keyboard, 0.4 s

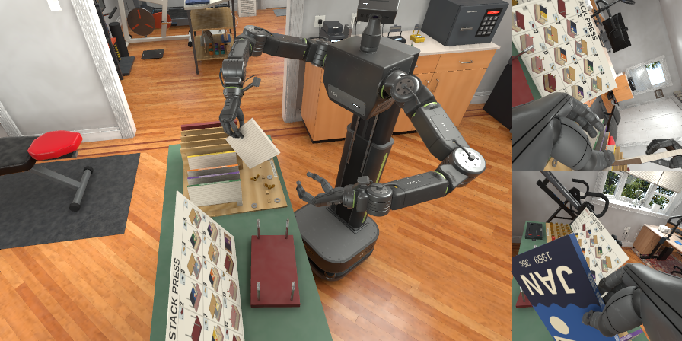R -59 594 823, 34 92 -19, -54 3 -84, 3, tips 13 30 104, 21 47 105, 3 45 105, -11 44 102, -24 42 92. L 130 628 640, -63 -17 76, 74 -43 51, 26, tips 13 -20 105, 18 -58 106, 3 -58 105, -10 -59 102, -23 -61 92. Base. Camera 922, -1 68 74, 100 2 0

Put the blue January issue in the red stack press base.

R> d37 r10 s26 k3 e14 l19 x3 thumb -1 1 0 index 1 2 2
